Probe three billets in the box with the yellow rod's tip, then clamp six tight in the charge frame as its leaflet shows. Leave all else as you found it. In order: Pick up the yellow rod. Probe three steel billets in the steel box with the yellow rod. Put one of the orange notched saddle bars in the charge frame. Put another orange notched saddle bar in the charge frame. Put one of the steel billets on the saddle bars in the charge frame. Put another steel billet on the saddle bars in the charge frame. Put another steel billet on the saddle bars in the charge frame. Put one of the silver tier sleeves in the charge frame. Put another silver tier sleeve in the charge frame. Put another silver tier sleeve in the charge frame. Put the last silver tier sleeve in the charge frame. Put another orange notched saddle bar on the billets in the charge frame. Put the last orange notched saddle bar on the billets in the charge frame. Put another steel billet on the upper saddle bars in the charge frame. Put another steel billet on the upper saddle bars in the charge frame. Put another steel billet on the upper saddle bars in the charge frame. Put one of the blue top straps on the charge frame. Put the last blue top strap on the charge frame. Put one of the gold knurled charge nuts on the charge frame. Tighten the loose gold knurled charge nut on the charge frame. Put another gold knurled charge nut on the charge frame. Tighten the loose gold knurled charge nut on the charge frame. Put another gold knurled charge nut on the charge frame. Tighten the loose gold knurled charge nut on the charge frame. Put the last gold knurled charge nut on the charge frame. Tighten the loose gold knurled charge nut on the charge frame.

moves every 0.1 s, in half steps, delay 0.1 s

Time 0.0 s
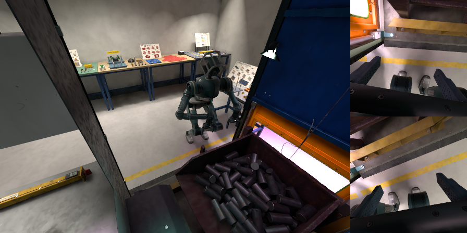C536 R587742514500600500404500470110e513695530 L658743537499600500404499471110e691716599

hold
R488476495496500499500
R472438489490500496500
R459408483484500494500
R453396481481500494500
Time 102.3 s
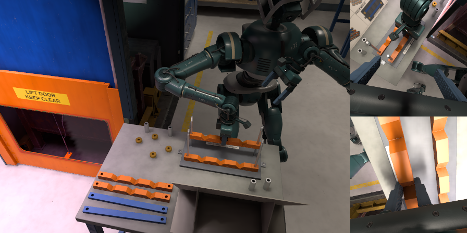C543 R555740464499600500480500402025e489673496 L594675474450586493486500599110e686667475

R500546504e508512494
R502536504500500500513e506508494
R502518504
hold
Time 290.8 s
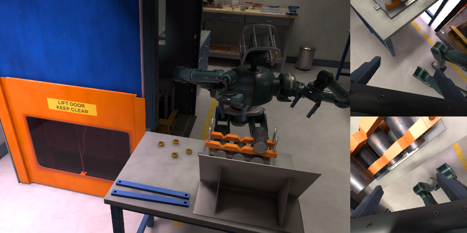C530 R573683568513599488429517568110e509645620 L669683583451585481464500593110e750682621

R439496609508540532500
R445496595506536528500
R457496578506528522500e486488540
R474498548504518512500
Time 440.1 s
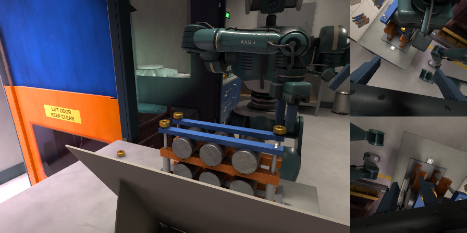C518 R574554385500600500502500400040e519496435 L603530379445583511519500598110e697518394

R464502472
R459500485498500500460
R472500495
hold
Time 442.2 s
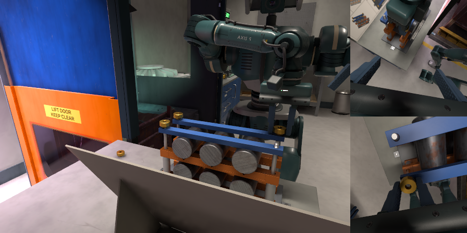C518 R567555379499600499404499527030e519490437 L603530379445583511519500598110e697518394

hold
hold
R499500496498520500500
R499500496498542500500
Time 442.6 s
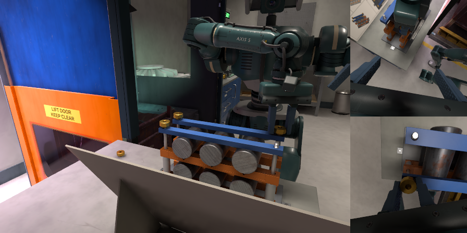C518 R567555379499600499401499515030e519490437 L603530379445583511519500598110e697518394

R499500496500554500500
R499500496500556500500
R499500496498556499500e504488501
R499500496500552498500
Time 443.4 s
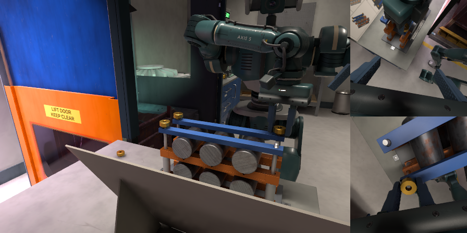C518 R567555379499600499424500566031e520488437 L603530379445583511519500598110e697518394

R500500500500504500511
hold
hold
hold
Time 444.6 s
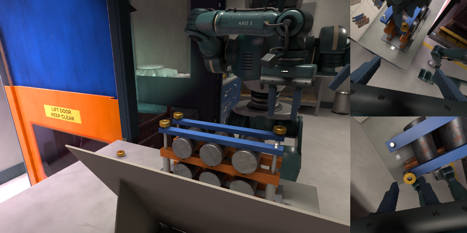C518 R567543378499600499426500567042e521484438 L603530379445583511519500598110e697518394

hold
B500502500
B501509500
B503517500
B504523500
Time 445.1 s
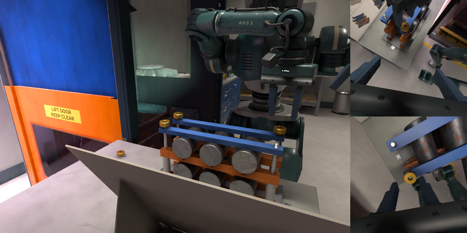C518 R568543377499600499426500567042e522484437 L604530379445583511519500598110e698518393

B504523500
B503518500
B501509500
hold
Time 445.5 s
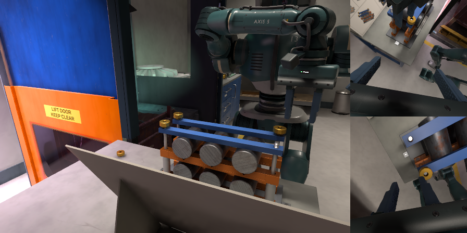C518 R576543371499600499426500567042e530484431 L612530372445583511519500598110e706518387

hold
R500500500
hold
hold
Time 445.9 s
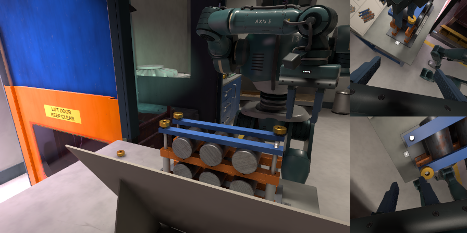C518 R575543371499600499426500567042e530484431 L612530373445583511519500598110e706518388

hold
R462490522500482500503
R422480542500464500500
R393482557500452500500e395490561
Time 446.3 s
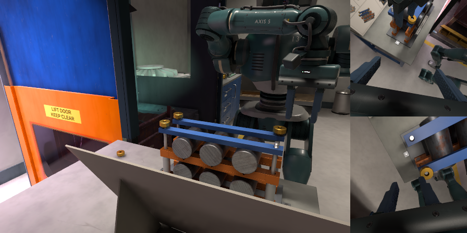C518 R570542374498600499420500560045e521483435 L612530372445583511519500598110e706518388

R386492563500448500500e396494571
R380498566500446500500e400502578
R380500566502444500500e407510584
R378502567502444501500e417516588
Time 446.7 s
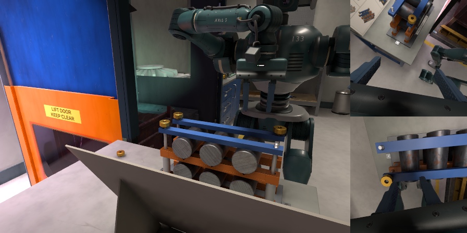C518 R546540387500600498403500526045e500483452 L612530373445583511519500598110e706518388

R380502566502446501500e427518590
R380502566502446501500e437520594
R378502567502446501500e445522596
R378508567502448501500e453526596
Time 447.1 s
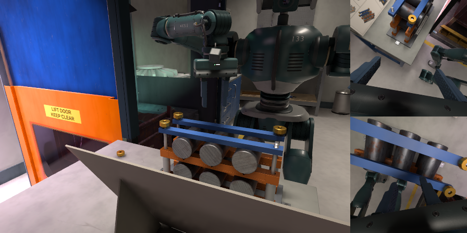C518 R521540401500600499401500486045e486487471 L612530373445583511519500598110e706518388

R380516566502452500500e463528592
R384530565502462500500e470534588
R389542560500470502500e478534579
R393556559500480502500e485534572
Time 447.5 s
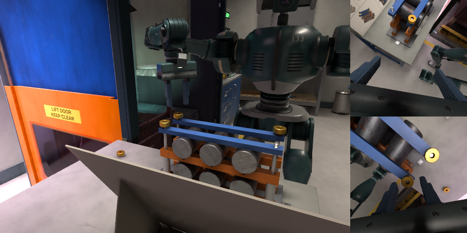C518 R496545414501600500410501456045e479494490 L612530373445583511519500598110e706518388

R397566558500488502500e490536566
R400574555e493534557
R402580553e497530546
R404582554e499526537
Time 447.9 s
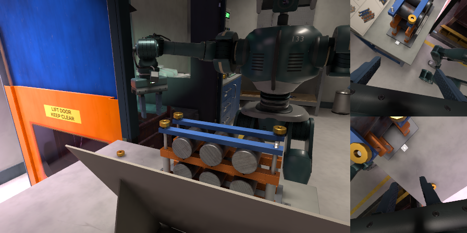C518 R474559426500600500414500449045e477501502 L612530373445583511519500598110e706518388

R406582554
R406580552500500502500
R408578551
R422566544
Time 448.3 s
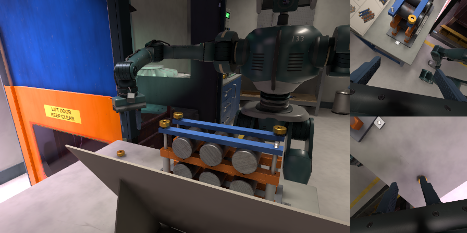C518 R454577437500600500414500449045e477507507 L612530373445583511519500598110e706518388

R443550535
R469526518
hold
R500500498
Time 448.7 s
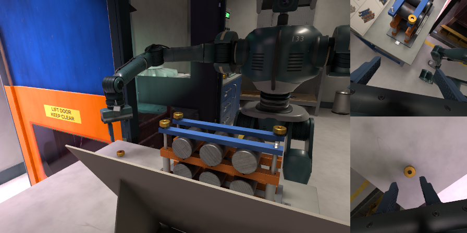C518 R443586443500600500414500449045e477509507 L612530373445583511519500598110e706518388

hold
R500504498
R502528491
R504554484
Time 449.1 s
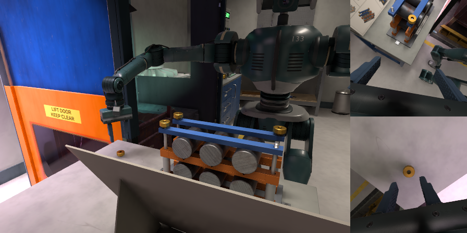C518 R443586442500600500414500449045e477510505 L612530373445583511519500598110e706518388

R503566489e498518467
R501562498e501514477
R500546500
R500532500500500500460
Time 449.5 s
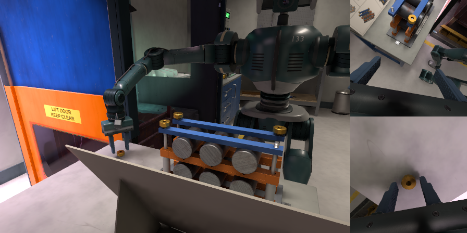C518 R444598440500600500414500449045e477513501 L612530373445583511519500598110e706518388

R500516500500500500460
R500504500500500500460
R502500501500500500466
hold
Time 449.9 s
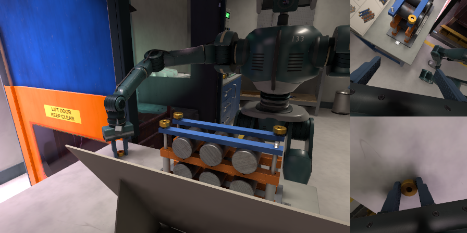C518 R444602440500600500414500449031e477515499 L612530373445583511519500598110e706518388

R500500500
hold
hold
R500478500
R501452498
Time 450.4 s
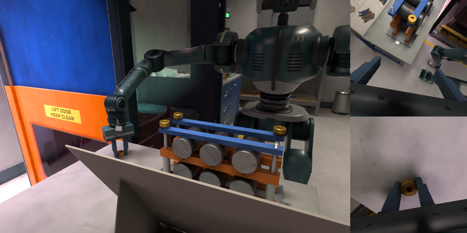C518 R444602440500600500414500449031e477515499 L612530373445583511519500598110e706518388

R515420486500496500500
R533402473500490500500
R549392463500486500500
R559392457500484500500e500462498 Le500498500
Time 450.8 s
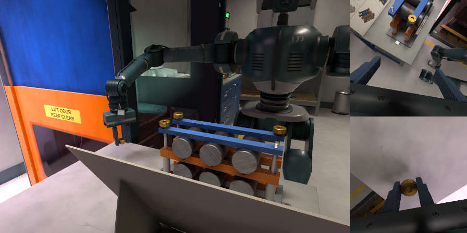C518 R450582436500600500417499444031e477508504 L612530373445583511519500598110e706518388

R564394451500484498500
R568394448500482498500
R573400445501480498500
R578410442502480500500
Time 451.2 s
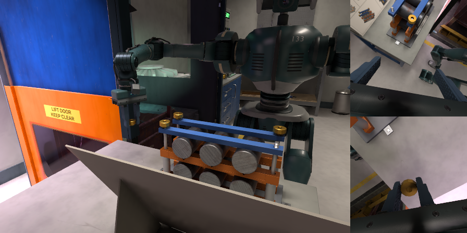C518 R464559426500600500426500433031e477501500 L612530373445583511519500598110e706518388

R589428435500476500500e507466443
R596444429500474500500e511466436
R603466425500472498500e515472426
R607484422500472498500
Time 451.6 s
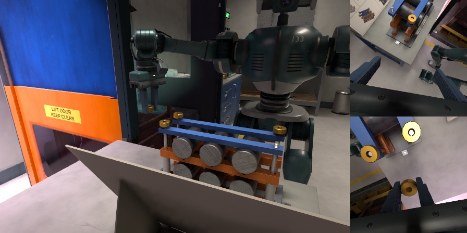C518 R485547411500600500439500421031e480494486 L612530373445583511519500598110e706518387

R608496420500472498500
R609502422500472498500
R609504422498470500500e539494408
R607504422498470500500e547494408
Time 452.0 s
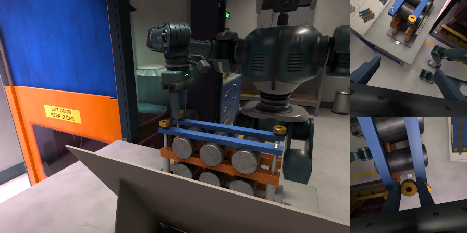C518 R508547395500600500458500409031e486493467 L612530373445583511519500598110e706518388

R609504422498472499500e557496406
R610504420500472498500e568498407
R609502422500470500500
R609502422498470500500
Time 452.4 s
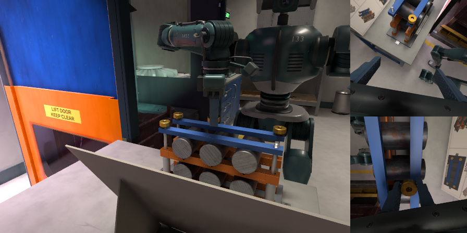C518 R531548378500600501478501402031e501492447 L612530373445583511519500598110e706518388

R605504423498472500500
R601504426498474499500e600510428
R586504440498478500500e591506445
R563502454498482500500e575506461
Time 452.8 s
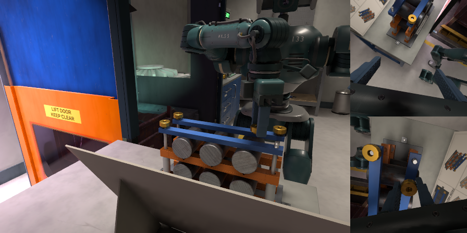C518 R551548365500600500495500400031e516494434 L612530373445583511519500598110e706518387

R533500473
hold
hold
hold
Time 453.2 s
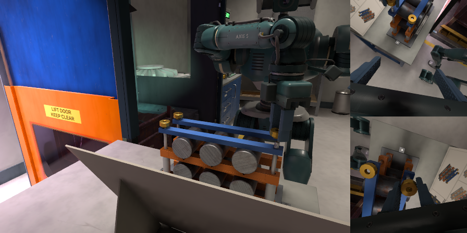C518 R557549360500600500501500400031e527495429 L612530373445583511519500598110e706518388

R502506501
R505512503
R503514503
R500512500
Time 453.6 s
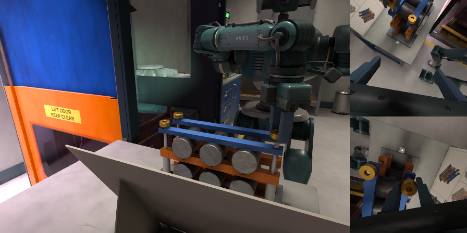C518 R558551360500600500501500400031e526496429 L612530373445583511519500598110e706518388

R500514500
R500516500
R500512500
hold
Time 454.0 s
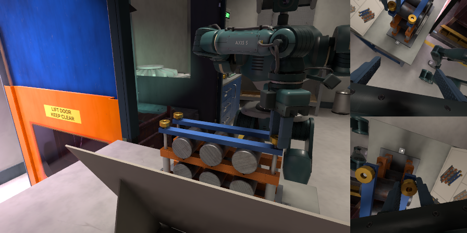C518 R558553360500600499501499400031e526498429 L612530373445583511519500598110e706518388

hold
R500500500
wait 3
R500500500500500500510
hold
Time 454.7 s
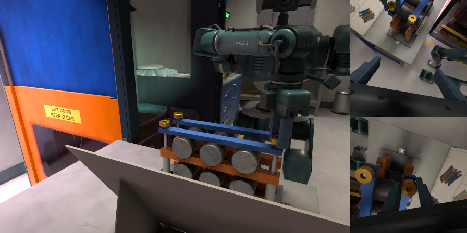C518 R558553360500600500501500400036e526498429 L612530373445583511519500598110e706518388

hold
hold
R498500500500490500500
R498502500500464500500
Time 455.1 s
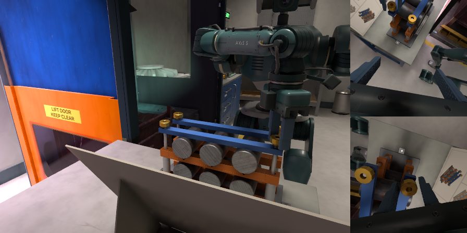C518 R558553360500600500504500400041e526498429 L612530373445583511519500598110e706518388

R498504500500440500500
R498502500500428500500
R498500500500430500500
R500500498500440500500e502496501
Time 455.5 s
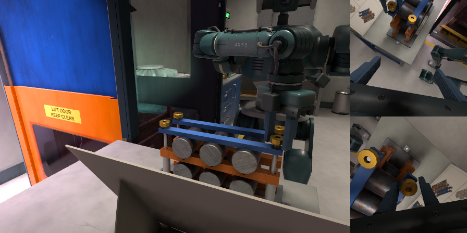C518 R557553360500600500544500410041e526499429 L612530373445583511519500598110e706518388

R493500498500458500500
R476498494498480500500
R462500495
R460502506
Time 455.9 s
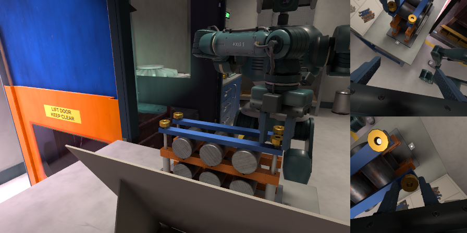C518 R554553359501600499566499424042e525499429 L612530373445583511519500598110e706518388

R460502520
R468500539
R490500544502498500500
R513500538
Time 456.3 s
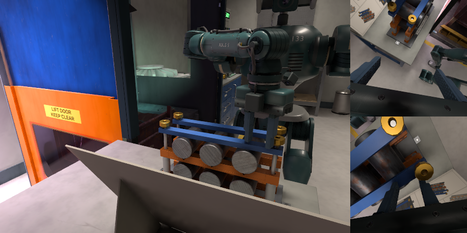C518 R547554364500600499565499424041e516499434 L611530373445583511519500598110e706518388

R531500536
R542498529
R546498518
R545498499e520494489
